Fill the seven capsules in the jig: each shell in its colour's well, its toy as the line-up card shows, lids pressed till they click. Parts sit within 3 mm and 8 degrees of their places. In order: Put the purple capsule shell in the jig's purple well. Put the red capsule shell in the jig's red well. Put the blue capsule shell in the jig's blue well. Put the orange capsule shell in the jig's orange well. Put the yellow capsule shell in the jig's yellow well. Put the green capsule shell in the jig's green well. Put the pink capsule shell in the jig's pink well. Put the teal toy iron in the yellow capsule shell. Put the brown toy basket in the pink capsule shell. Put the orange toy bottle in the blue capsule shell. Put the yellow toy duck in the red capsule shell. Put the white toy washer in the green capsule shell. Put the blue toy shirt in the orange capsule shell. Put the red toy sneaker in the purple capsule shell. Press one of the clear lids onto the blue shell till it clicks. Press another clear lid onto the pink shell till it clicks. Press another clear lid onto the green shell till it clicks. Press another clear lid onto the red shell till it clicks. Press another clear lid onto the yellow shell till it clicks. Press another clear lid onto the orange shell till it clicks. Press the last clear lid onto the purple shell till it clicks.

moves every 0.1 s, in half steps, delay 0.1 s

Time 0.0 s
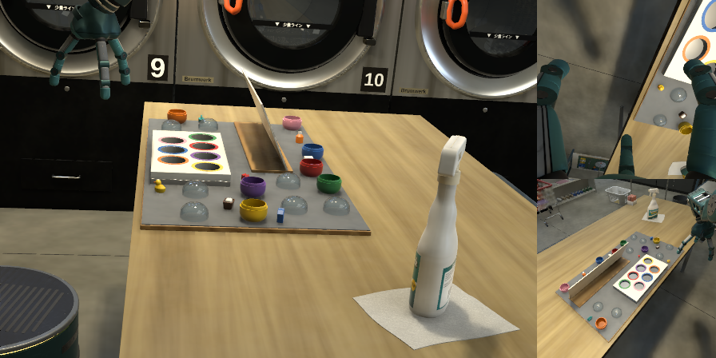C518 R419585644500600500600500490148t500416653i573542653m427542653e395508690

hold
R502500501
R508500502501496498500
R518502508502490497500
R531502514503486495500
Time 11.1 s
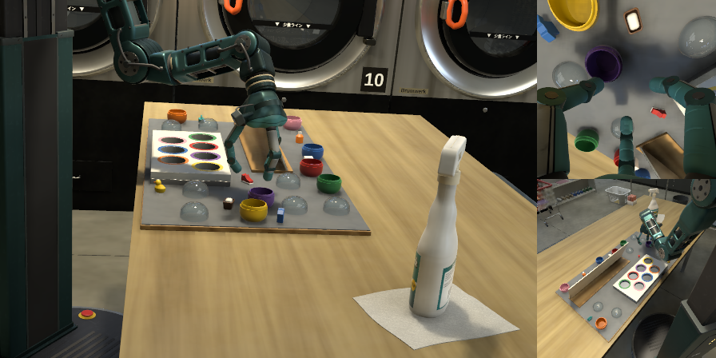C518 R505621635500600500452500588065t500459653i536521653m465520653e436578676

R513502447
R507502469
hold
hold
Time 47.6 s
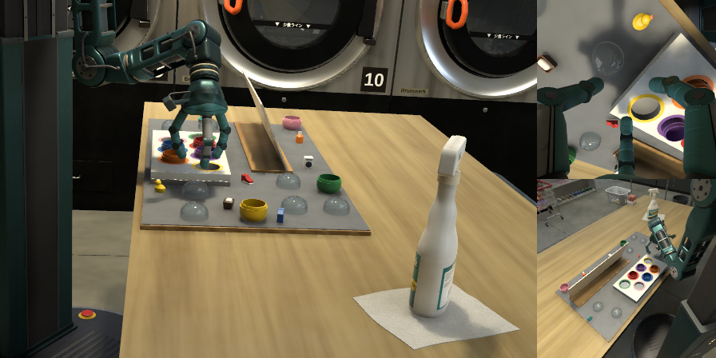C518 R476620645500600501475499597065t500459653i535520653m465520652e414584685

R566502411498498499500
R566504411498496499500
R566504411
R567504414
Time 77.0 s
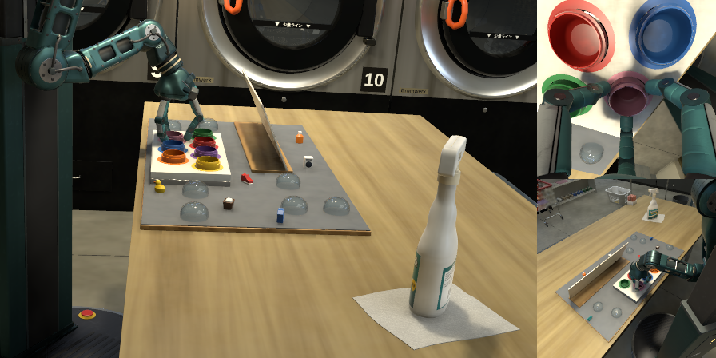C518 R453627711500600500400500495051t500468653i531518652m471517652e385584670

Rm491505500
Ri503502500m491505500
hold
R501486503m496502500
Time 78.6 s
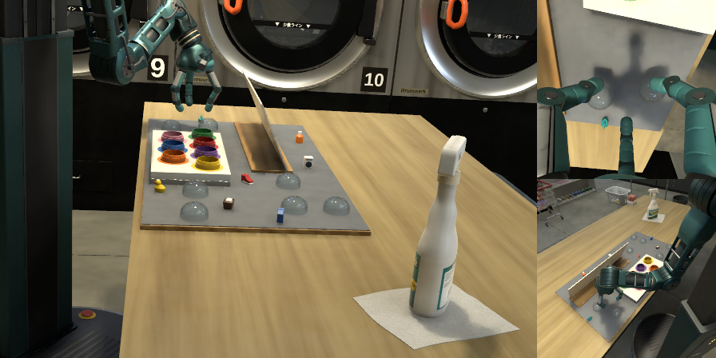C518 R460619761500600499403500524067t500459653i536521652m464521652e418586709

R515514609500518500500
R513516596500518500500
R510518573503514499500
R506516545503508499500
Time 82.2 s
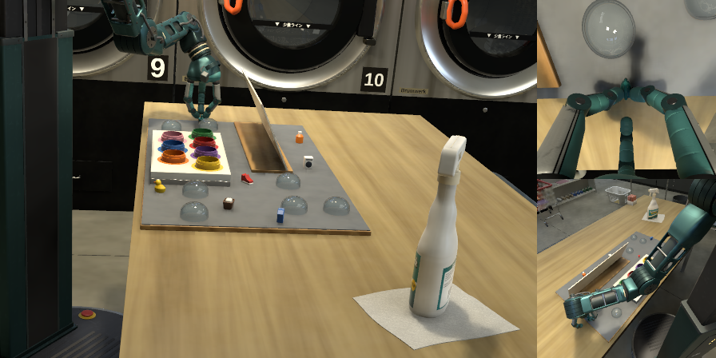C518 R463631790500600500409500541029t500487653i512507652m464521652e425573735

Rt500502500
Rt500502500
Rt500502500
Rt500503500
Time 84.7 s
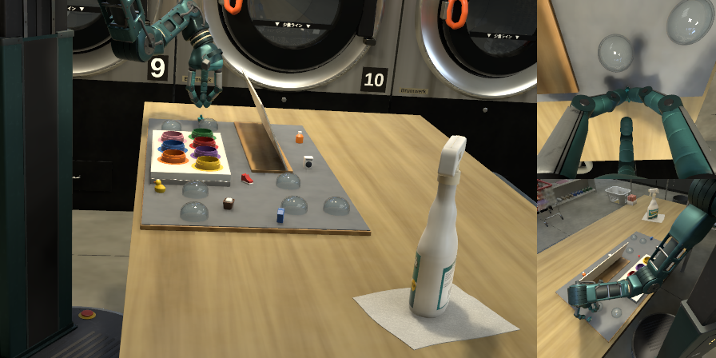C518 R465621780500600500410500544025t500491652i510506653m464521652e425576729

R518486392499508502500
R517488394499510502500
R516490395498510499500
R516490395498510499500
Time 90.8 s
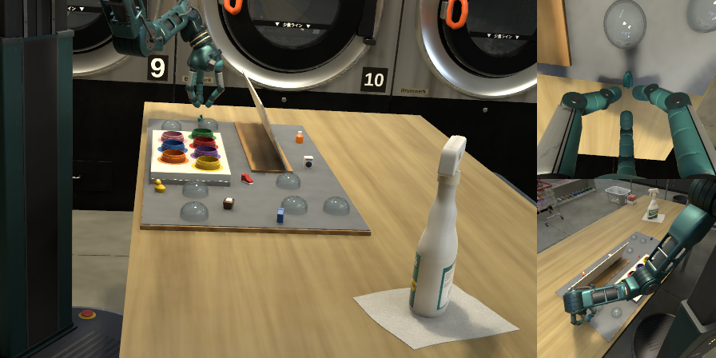C518 R464623791500600500403500524025t500484652i515508652m474515652e424574733

hold
R498516499500502500500
R496532500500504500500
R496538500500504500500
R498532499500504500500
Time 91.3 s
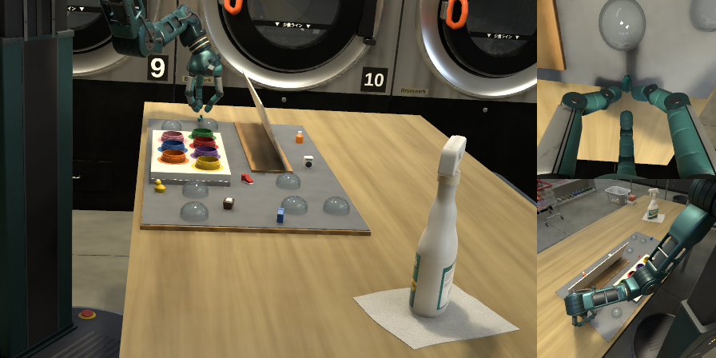C518 R463628791500600500403500526025t500484652i514508652m474515652e424574733

R500518500
hold
R500500500
hold
Rt500502500i498499500
hold
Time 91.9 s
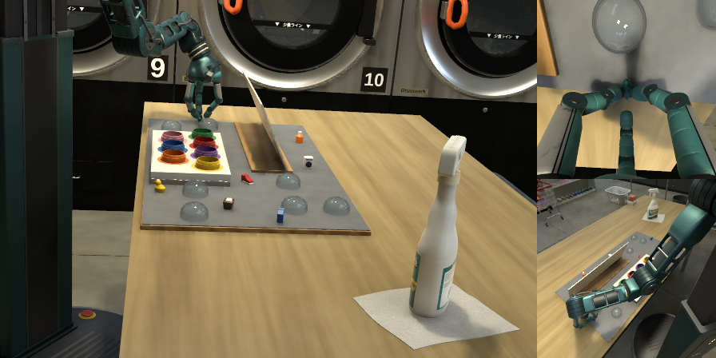C518 R463631791500600500404500528024t500485652i514508652m474515652e424574733

Rt500502500
Rt500502500i498499500
Rt500502500
Rt500502500
Rt500502500i498499500
Rt500502500
Rt500502500
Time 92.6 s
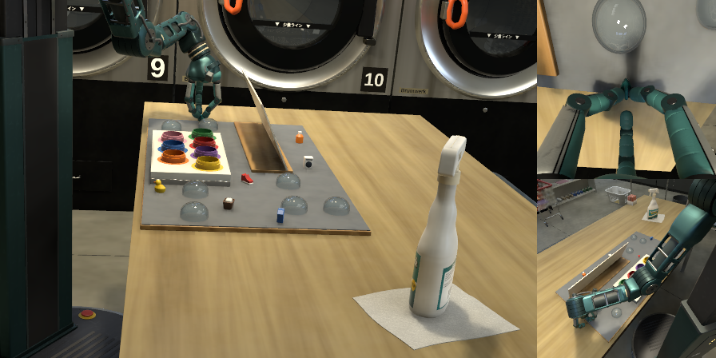C518 R463631790500600500404500528020t500488652i512507652m474515652e424574733

Rt500502500
Rt500503500
hold
Ri498499500
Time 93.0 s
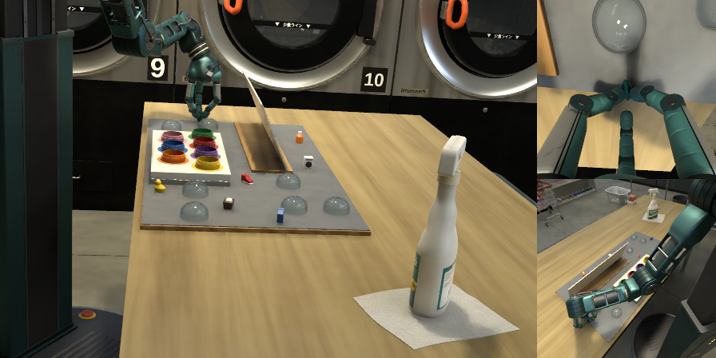C518 R463631790500600500404500528019t500490653i512507653m474515652e424574733

Rt500503499
Rt500503499i498499500
hold
hold
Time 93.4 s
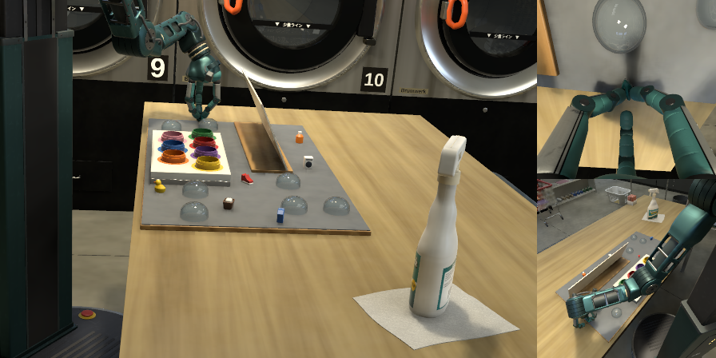C518 R463631791500600500404500528019t500491653i512507654m474515652e424574733

R500498500
R500486500
R500472500
R500478500t500500499
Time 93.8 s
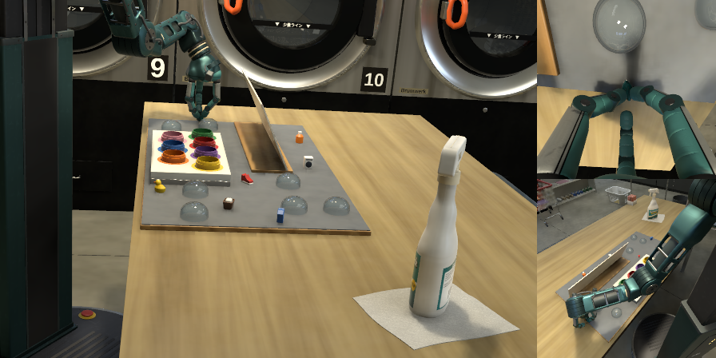C518 R463630791500600500404500527018t500492653i512507654m474515652e424574733

hold
hold
hold
R502484480500504500500
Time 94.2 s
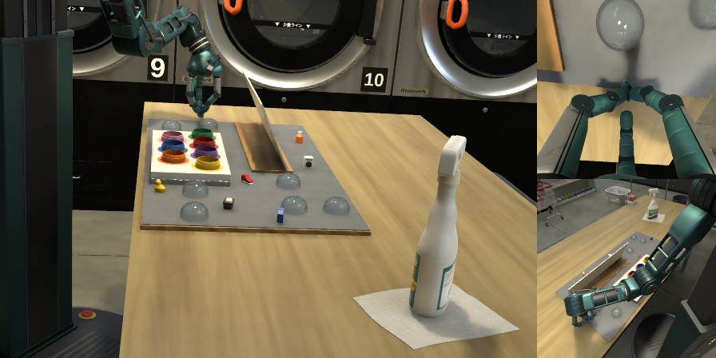C518 R463627791500600500404500527018t500491652i511507654m474515652e424574733

R504468458500508500500t500502500i498499499
R510466429500512500500
R514472406500516500500
R516478395500516500500
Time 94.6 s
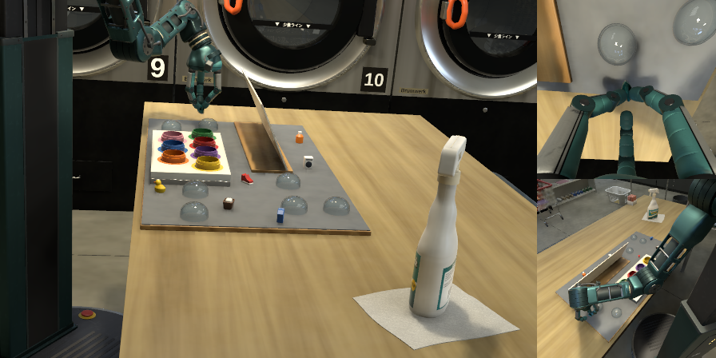C518 R464622782500600500405500533018t500492652i511507654m474515652e424577728

R516482395498516499500
R516486395497516501500
R516488395497516501500
R517490394500516500500
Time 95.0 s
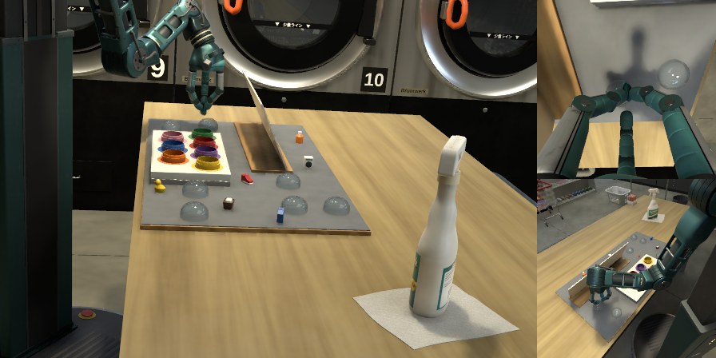C518 R467618762500600501409500543017t500492653i511507654m474515652e422584713

R517492394500516500500
R515494393498516499500
R514494394497516501500
R514494394497516501500
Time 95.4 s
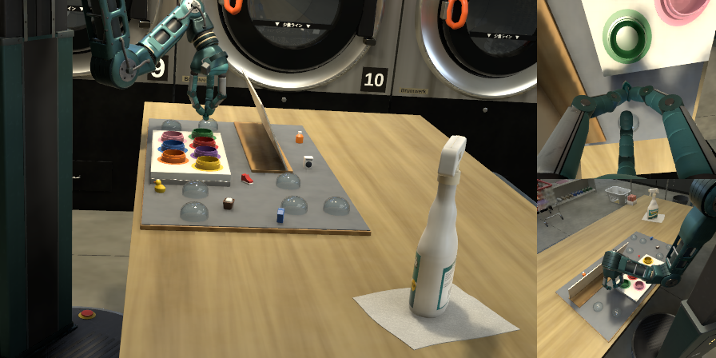C518 R470616740500600501415499553017t500492653i511507654m474515652e418587700

R516496395498516499500
R514498394498516499500
R512498393498516499500
R512498393498514499500
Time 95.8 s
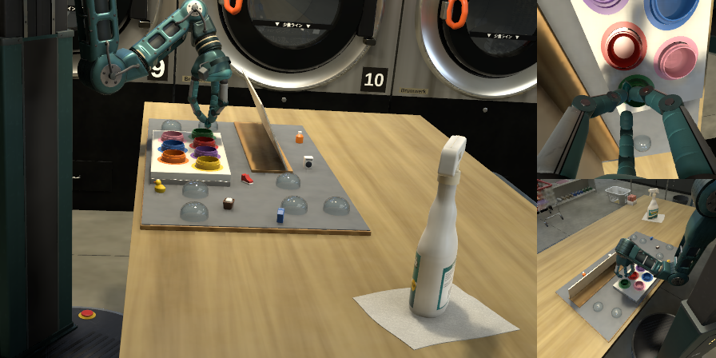C518 R474615714500600501423499564017t500492653i511507654m474515652e413589691

R512498393498514499500
R512500393498514499500
R509502394498516499500
R509504394498516499500
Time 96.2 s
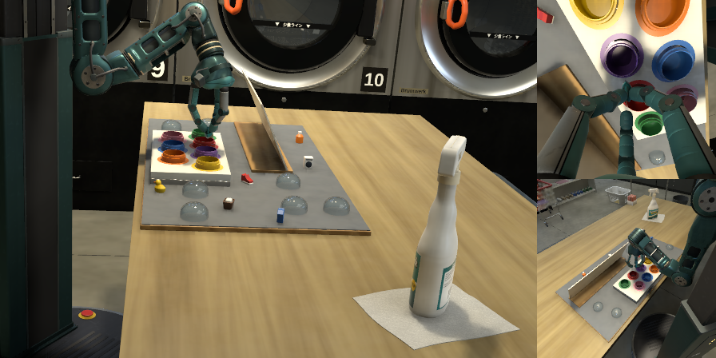C518 R476615690500600501431499572017t500492653i511507654m474515652e408589688

R511504399498514499500
R509506417497510501500
R511508439497508501500
R508506467
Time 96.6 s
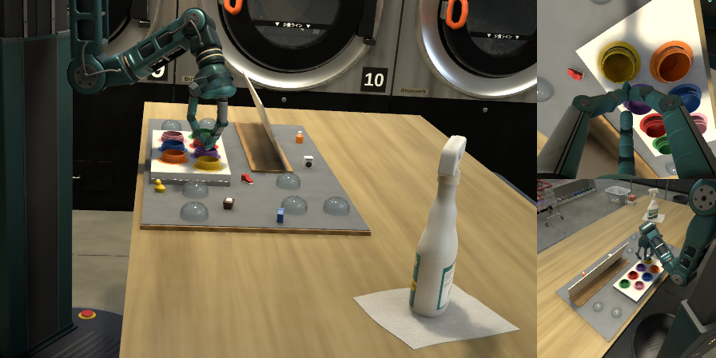C518 R477616671500600501438499578017t500492653i511507654m474515652e408589688

hold
R500500500
hold
R500502500
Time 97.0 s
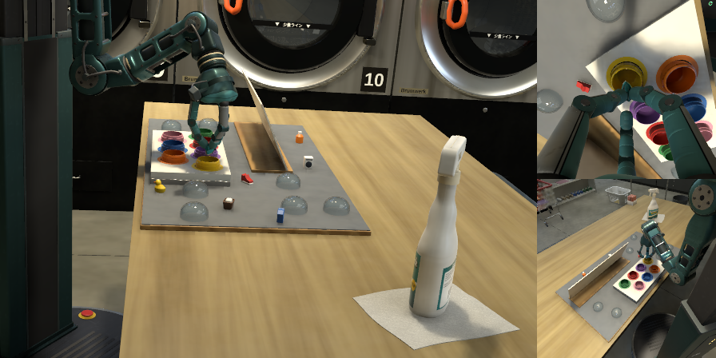C518 R478617665500600500440500580017t500492653i511507654m474515652e409589688

R502514501
R502526501
R500530500
R500528500
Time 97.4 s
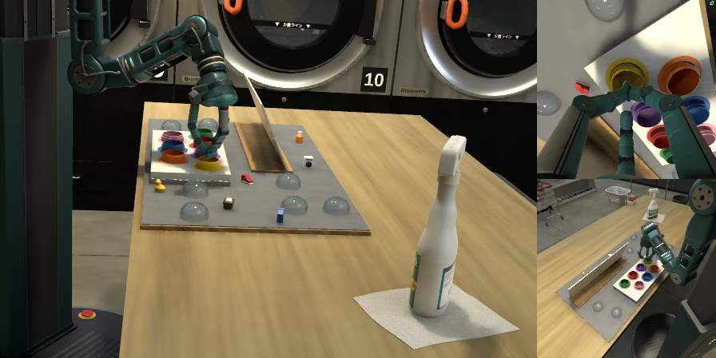C518 R478619665500600500440500580017t500492653i511507654m474515652e408589688

R500516500
hold
R500500500
hold
Rt500498500i502501500
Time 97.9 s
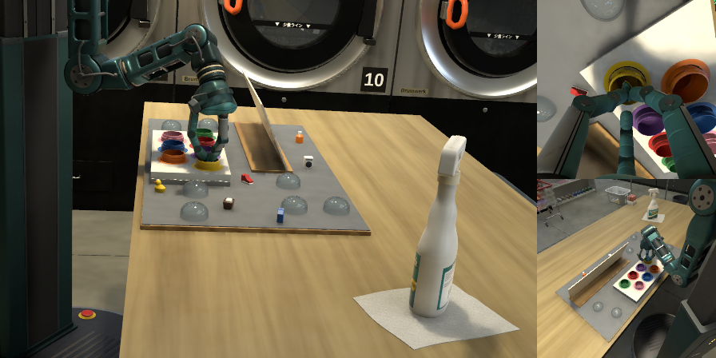C518 R478623665500600500440500580017t500492653i511507654m474515652e407589688

hold
hold
Rt500498500i502501500
hold
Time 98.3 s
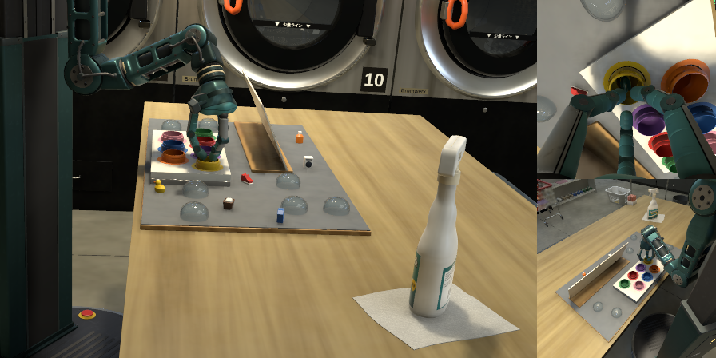C518 R478623665500600500440500580020t500490653i513507654m474515652e406589688

Rt500498500
Ri502501500
Rt500498500
hold
Ri502501500
Rt500498500
hold
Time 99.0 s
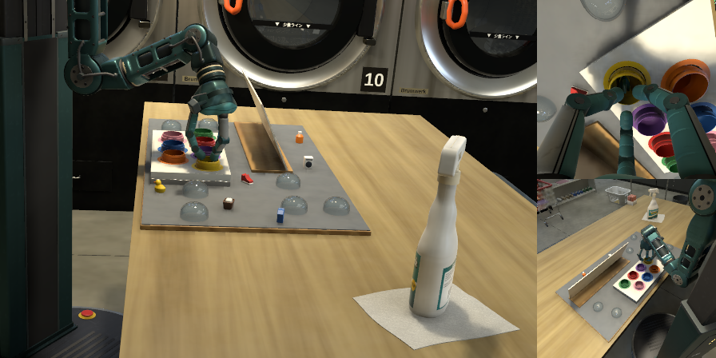C518 R478623665500600500440500580024t500487653i516509654m474515652e407589688

Ri500500499
Rt500498499
Rt500498500
Rt500497500i499500499
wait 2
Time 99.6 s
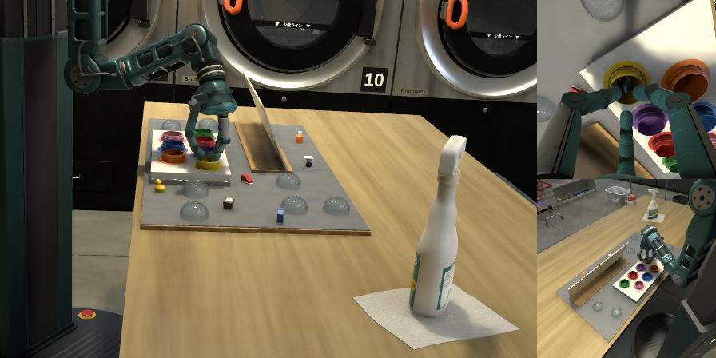C518 R478623665500600500440500580027t500483652i516509652m474515652e407589688

hold
hold
R503472506
R506446513
